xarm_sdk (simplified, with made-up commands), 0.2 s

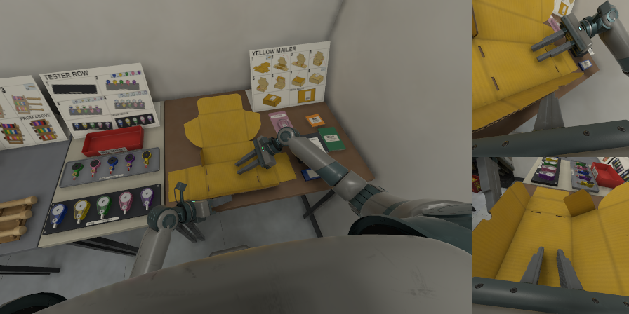R 511 -114 20, 1 73 -68, 100 0 1, 30. L 370 -36 56, 29 -77 -57, -35 -64 68, 0. Base. Head -12 58. Camera 115 -14 763, 52 -11 -85, -21 -98 0
right.set_servo_cartesian([511.1, -114.4, 19.5, 179.3, -46.8, 90.5])
right.set_gripper_position(198)
left.set_servo_cartesian([369.5, -36.5, 56.1, 129.9, -27.1, -0.2])
left.set_gripper_position(0)
base.move(0.0, 0.0, 0.0)
head.move(-12.0, 58.0)

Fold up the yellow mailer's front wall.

right.set_servo_cartesian([507.7, -115.5, 2.6, 179.7, -45.0, 90.2])
left.set_servo_cartesian([413.7, -36.6, 58.2, 130.1, -17.2, 0.2])
